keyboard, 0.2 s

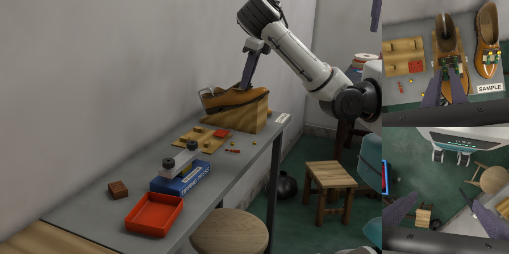R 632 206 1267, 0 100 0, -99 0 -12, 128. L 186 402 1334, -22 97 12, 49 0 87, 17. Base. Camera 570, 0 39 92, 100 0 0

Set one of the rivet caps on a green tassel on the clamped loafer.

L> r10 s1
